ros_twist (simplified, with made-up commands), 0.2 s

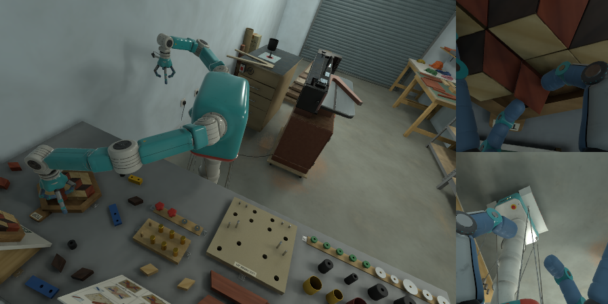R 392 -309 240, 1 0 -100, -93 -37 -1, 40, tips 0 -27 112, 97 0 108, 0 27 111, -96 0 109. L 567 501 40, 0 0 -100, -74 -67 0, 27, tips 0 21 112, 90 0 114, 0 -20 112, -96 0 108. Base. Camera 0 1001 893, -6 -75 -66, -98 -9 19

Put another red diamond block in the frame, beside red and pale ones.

right_twist: {linear: {x: 0.000, y: 0.000, z: 0.000}, angular: {x: 0.00, y: 0.00, z: 0.00}}
right_gripper: {position: 0.040}
right_thumb: {thumb_x: 0.000, thumb_y: 0.000, thumb_z: 0.000}
right_index: {index_x: 0.000, index_y: 0.000, index_z: 0.000}
right_middle: {middle_x: 0.000, middle_y: 0.000, middle_z: 0.000}
right_ring: {ring_x: 0.000, ring_y: 0.000, ring_z: 0.000}
left_twist: {linear: {x: -0.001, y: 0.000, z: 0.006}, angular: {x: 0.00, y: 0.00, z: 0.00}}
left_gripper: {position: 0.035}
left_thumb: {thumb_x: 0.000, thumb_y: 0.022, thumb_z: -0.001}
left_index: {index_x: 0.000, index_y: 0.000, index_z: 0.000}
left_middle: {middle_x: 0.000, middle_y: -0.020, middle_z: 0.000}
left_ring: {ring_x: -0.006, ring_y: 0.000, ring_z: 0.002}
cmd_vel: {linear: {x: 0.000, y: 0.000}, angular: {z: 0.00}}
